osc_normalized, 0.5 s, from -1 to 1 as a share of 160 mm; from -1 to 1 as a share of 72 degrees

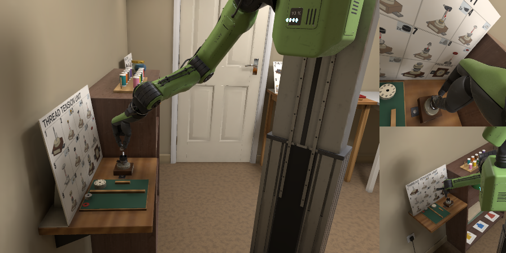R 329 -482 125, -1 -5 -100, 14 -99 4, 2, tips 15 34 125, 16 57 126, 6 45 64, -10 42 58. Base. Camera 848 272 516, -71 -61 -34, -66 75 4

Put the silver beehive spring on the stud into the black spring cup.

[-0.106, -0.130, -0.119, -0.001, -0.008, -0.119, 1.00, 0.000, 0.000, 0.000, 0.000, 0.000, 0.000, 0.000, 0.000, 0.000, 0.000, 0.000, 0.000, 0.000, 0.000, 0.000]
